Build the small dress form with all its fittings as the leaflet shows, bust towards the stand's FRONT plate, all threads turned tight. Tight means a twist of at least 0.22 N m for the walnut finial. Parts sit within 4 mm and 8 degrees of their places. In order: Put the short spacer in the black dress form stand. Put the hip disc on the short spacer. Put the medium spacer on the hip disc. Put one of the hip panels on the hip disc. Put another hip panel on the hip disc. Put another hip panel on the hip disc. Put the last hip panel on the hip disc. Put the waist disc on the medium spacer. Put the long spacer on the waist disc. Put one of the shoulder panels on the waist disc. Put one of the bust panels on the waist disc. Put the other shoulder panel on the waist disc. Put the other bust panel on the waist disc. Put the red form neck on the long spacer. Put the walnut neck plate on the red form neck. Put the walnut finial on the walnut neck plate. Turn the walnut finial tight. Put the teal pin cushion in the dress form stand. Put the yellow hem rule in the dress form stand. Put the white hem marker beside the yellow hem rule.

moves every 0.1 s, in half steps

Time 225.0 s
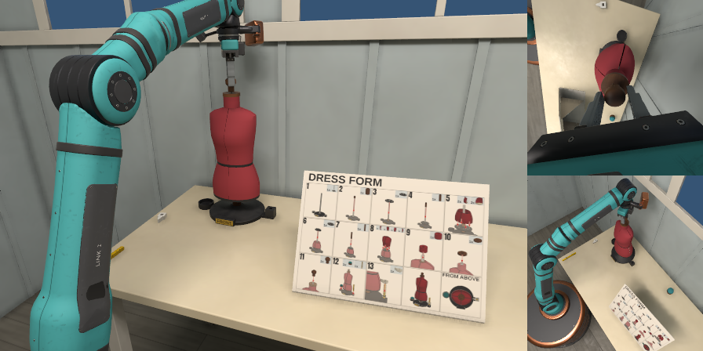C522 R476531531500600499476501597041

R499496498502364500500
R499496497500364500500
R498496496500364500500
R497496497500364500500
R496496498501364502500
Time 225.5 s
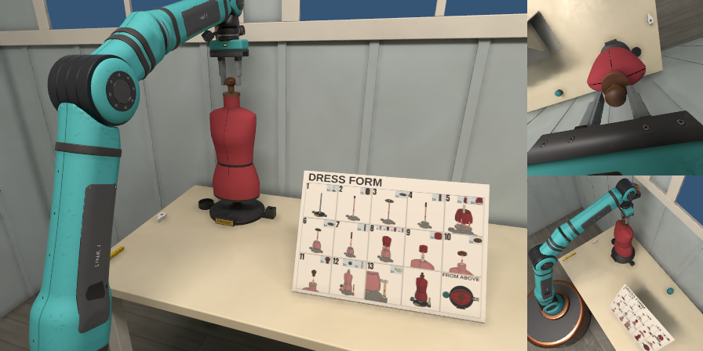C522 R476531531501600500406501533041

R497498499501364502500
R498498498500364502500
R498498498500364502500
R499496498500364500500
R499496497500364500500
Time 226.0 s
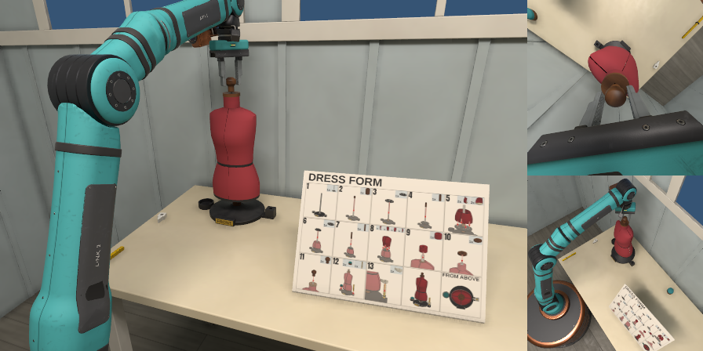C522 R476531531500600501420500439041

R498496496500364500500
R497498497500364500500
R498498496500364500500
R497498497500364500500
R498496498498364500500
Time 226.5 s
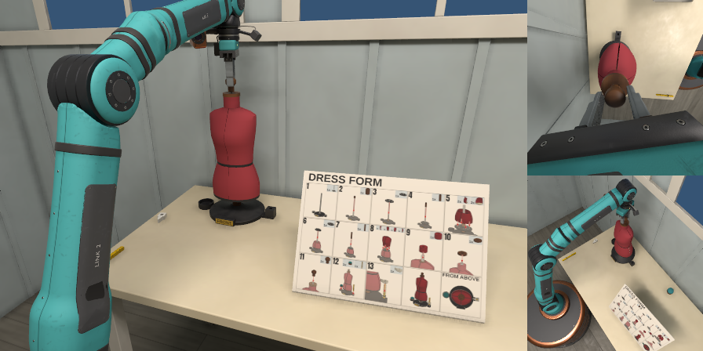C522 R476531531499600501507501400041

R498496498498382500500
R499496497498422499500
hold
R497498498501490498500
R497498498501498498482
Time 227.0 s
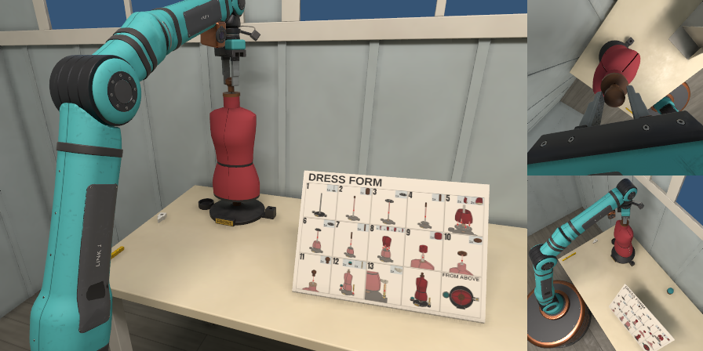C522 R476531531499600500558500418041

hold
hold
hold
R500496497500518500500
R500496497500558500500
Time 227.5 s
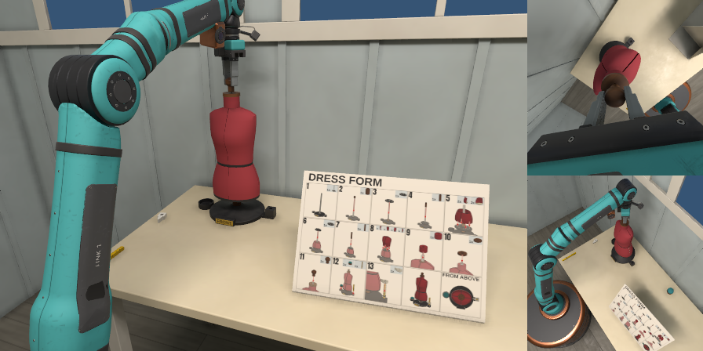C522 R476531531499600500554500416032

R500496497500598500500
R499496497500626500500
R499496497500634500500
R498496498500638500500
R498496498500638500500
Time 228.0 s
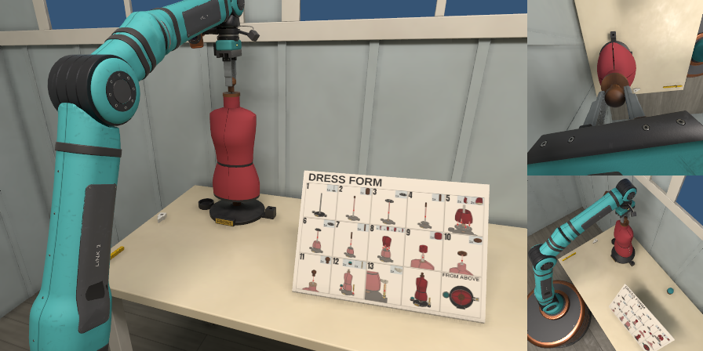C522 R476531531500600500469500405032

R500496498500638500500
R499496498500638500500
R499496498500636500500
R499496499500636500500
R499496497500636500500
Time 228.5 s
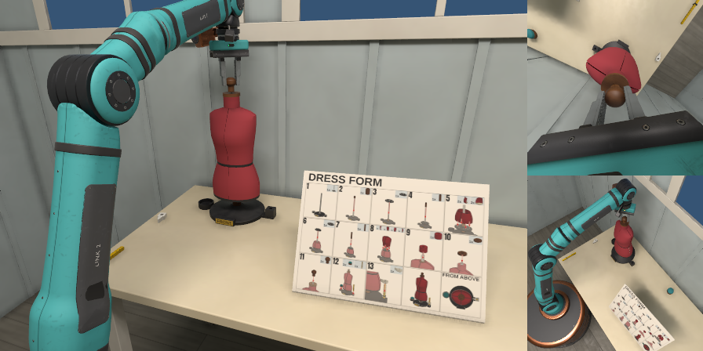C522 R476532531500600500404500474032

R499496497500638500500
R500496498500638500500
R500496498500638500500
R500496498500638500500
R499496498499638498500
